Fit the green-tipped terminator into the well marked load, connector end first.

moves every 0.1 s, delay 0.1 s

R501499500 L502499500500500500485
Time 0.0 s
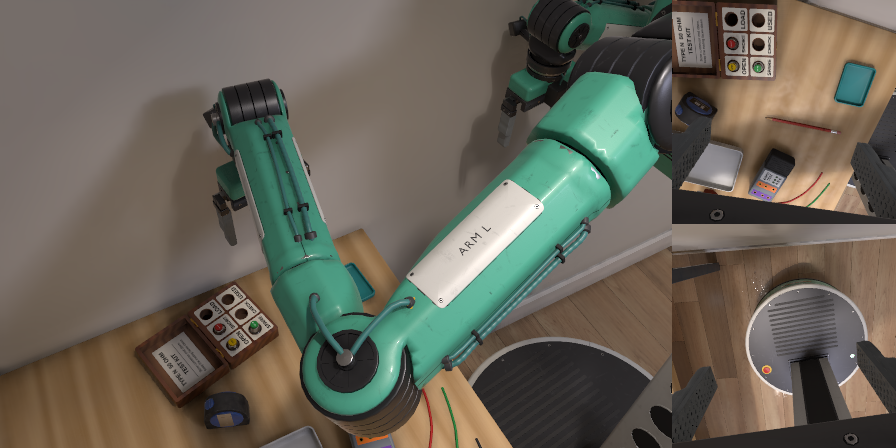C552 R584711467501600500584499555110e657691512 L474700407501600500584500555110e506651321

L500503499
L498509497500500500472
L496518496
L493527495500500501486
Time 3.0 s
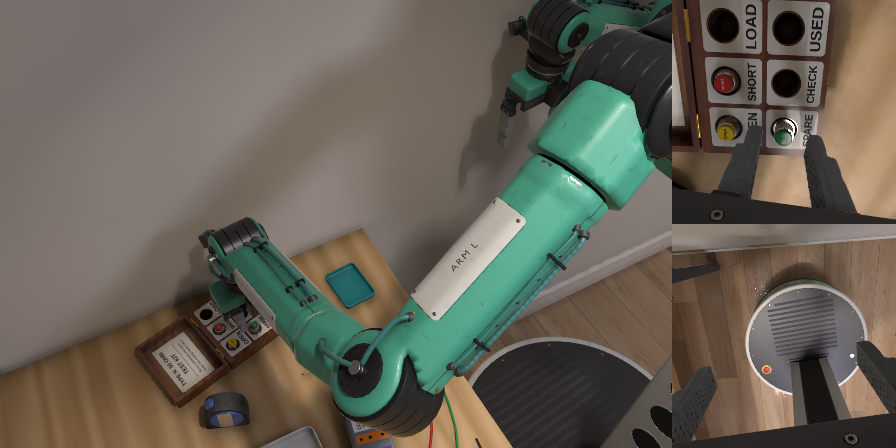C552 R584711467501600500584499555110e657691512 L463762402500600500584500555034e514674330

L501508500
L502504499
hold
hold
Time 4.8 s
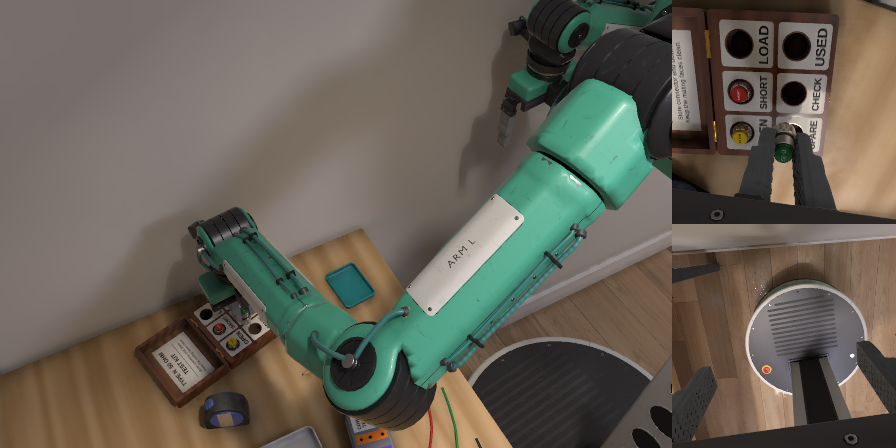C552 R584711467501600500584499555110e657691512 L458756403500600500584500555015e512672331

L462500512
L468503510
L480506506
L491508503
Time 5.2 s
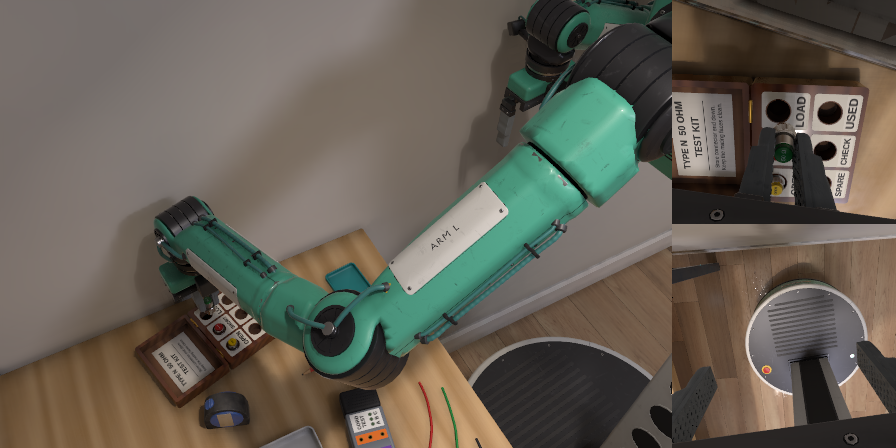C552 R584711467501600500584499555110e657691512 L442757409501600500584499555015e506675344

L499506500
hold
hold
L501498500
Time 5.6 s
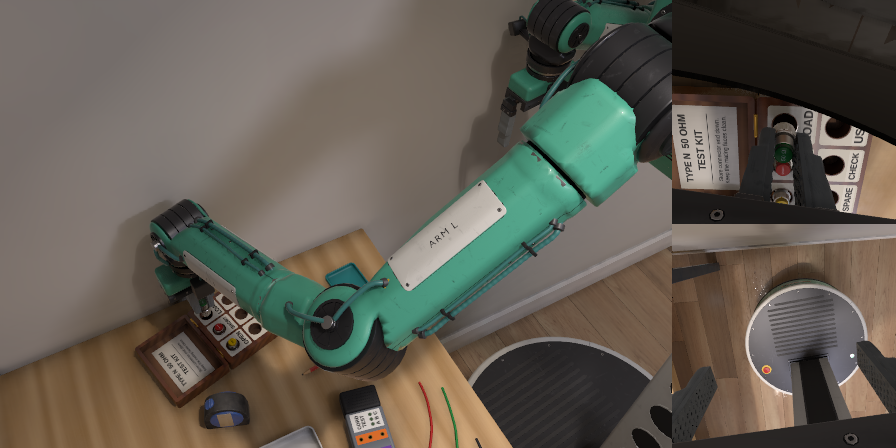C552 R584711467501600500584499555110e657691512 L441759409500600500584500555015e506677348

hold
L501500501
L501502502
L501503501
L501503500
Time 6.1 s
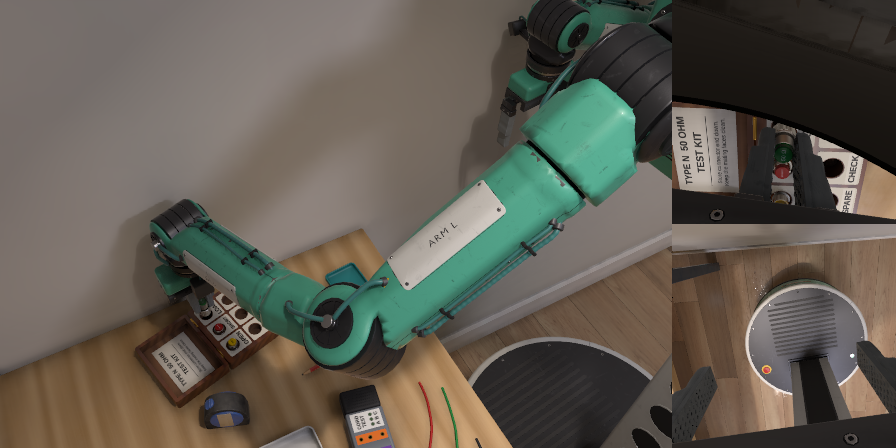C552 R584711467501600500584499555110e657691512 L441760410500600500584500555015e506677348

L501504500
L502504500
L502505500
L501506499
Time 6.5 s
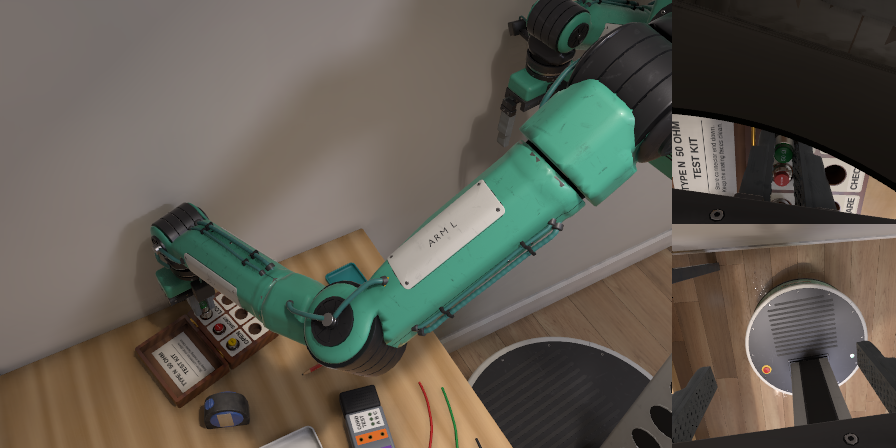C552 R584711467501600500584499555110e657691512 L441762410500600500584500555015e506678350

L501506500
L501505500
L501504500
L501502500
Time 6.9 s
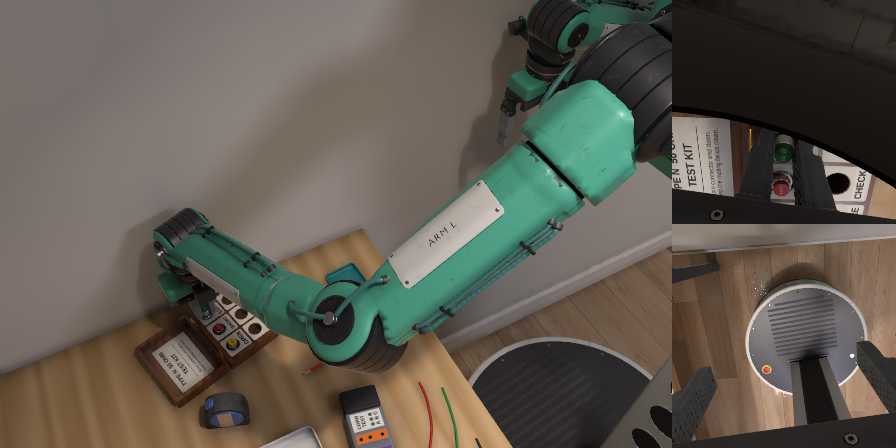C552 R584711467501600500584499555110e657691512 L441766410500600500584500555015e507680351

hold
hold
hold
L501499499500500500519
hold
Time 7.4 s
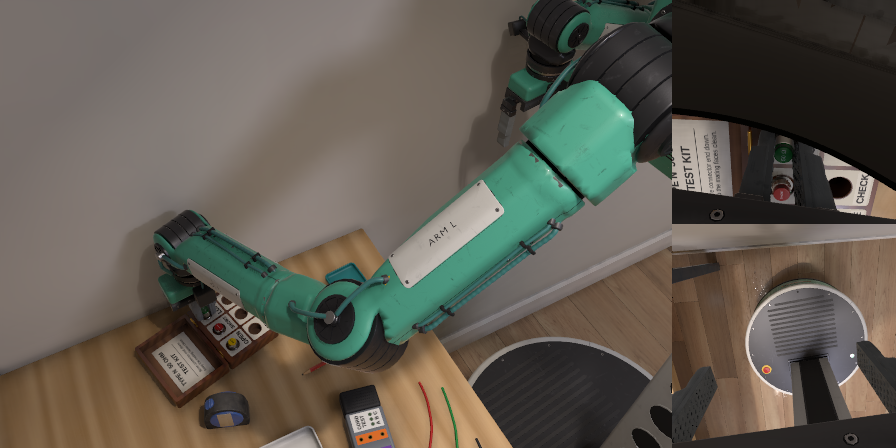C552 R584711467501600500584499555110e657691512 L441767410500600500584500555015e507680352

L502499500
hold
L502496500
L501491500
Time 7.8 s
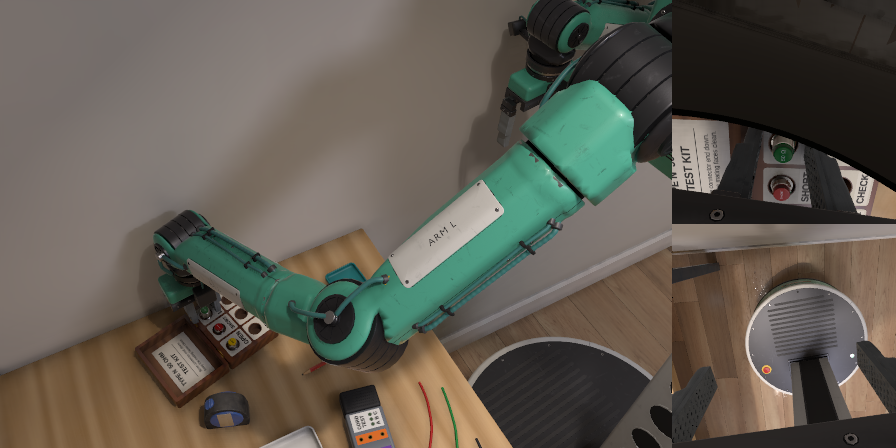C552 R584711467501600500584499555110e657691512 L441767410500600500584500555034e507680351

L501483499500500501504
L502476499
L503470496500500500521
L506466491
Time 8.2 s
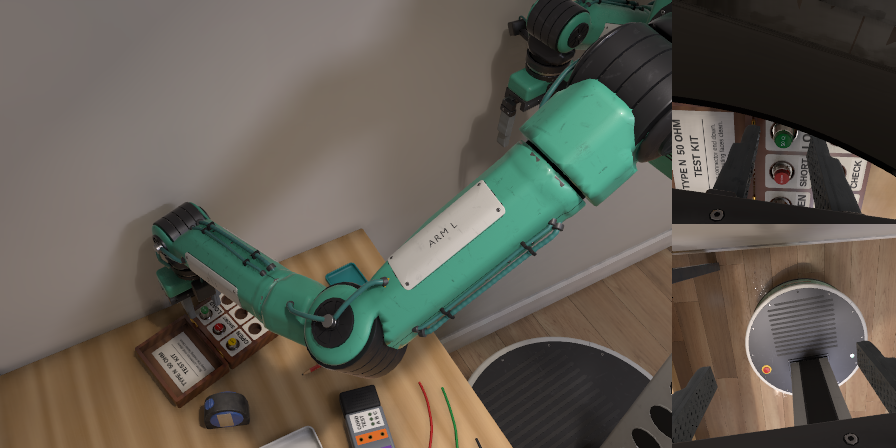C552 R584711467501600500584499555110e657691512 L441760410499600500584500555038e506678348

L508466487500500500514
L509471484
L509477485500500499508
L508482488
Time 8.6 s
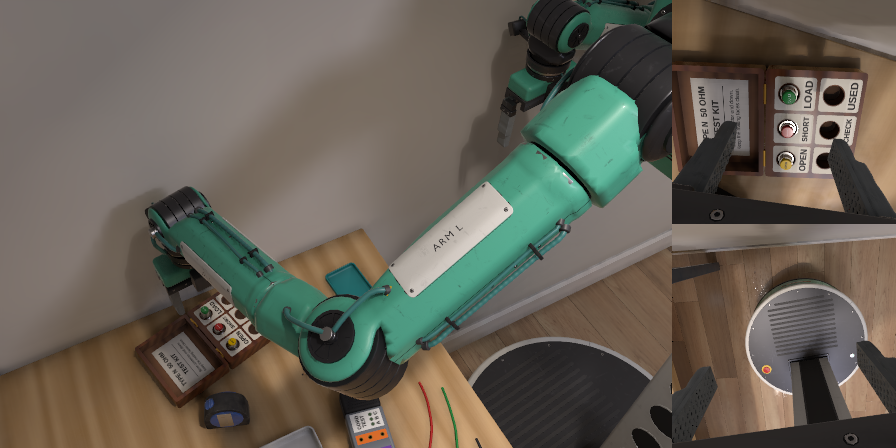C552 R584711467501600500584499555110e657691512 L443747404499600500584501555072e505669338

L505488492
hold
hold
hold
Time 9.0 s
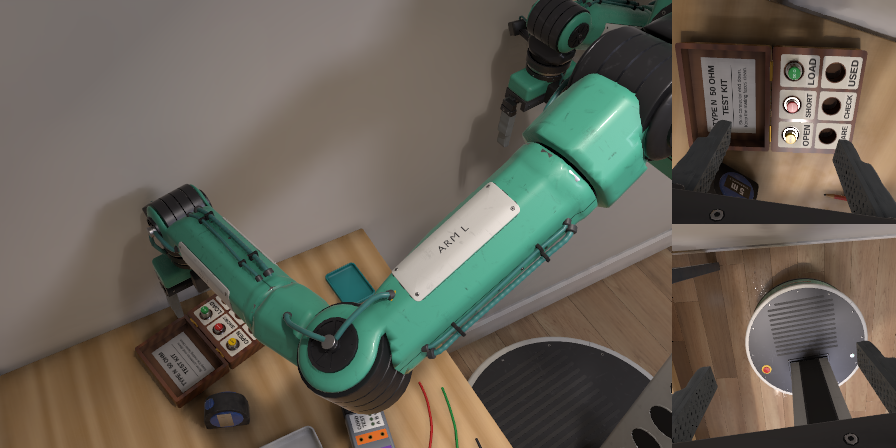C552 R584711467501600500584499555110e657691512 L445742401500600500584500555080e505665333

L502498500
hold
hold
hold
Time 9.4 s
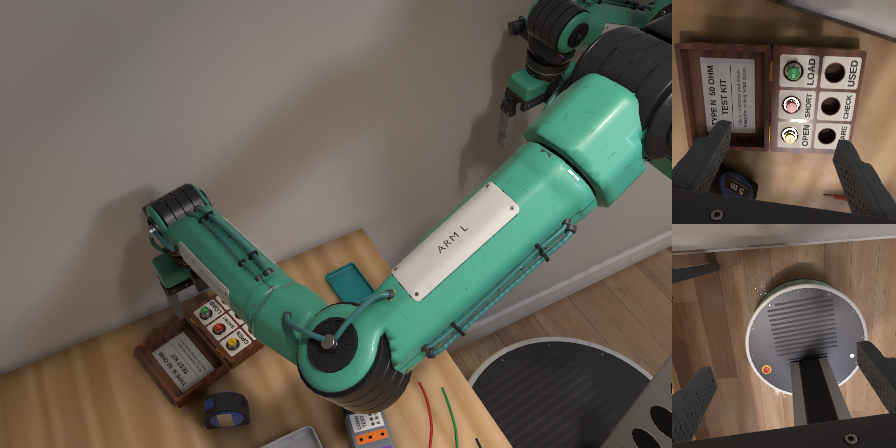C552 R584711467501600500584499555110e657691512 L445742401500600500584500555080e505665333

hold
hold
hold
hold
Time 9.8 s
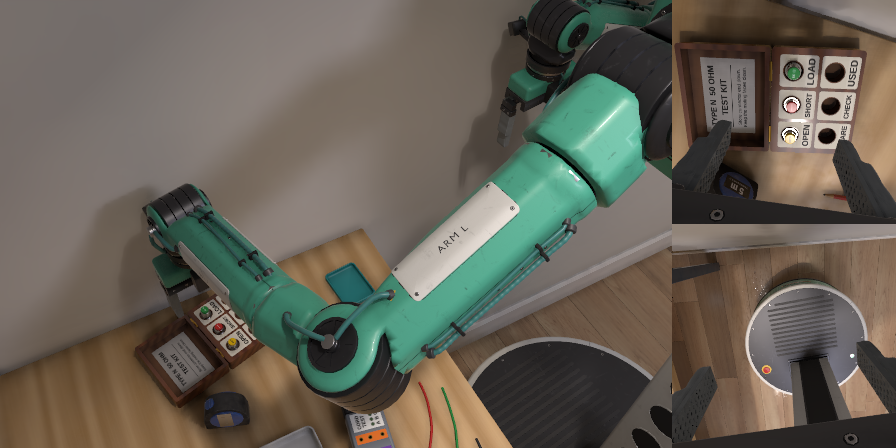C552 R584711467501600500584499555110e657691512 L445742401500600500584500555080e505665333

done
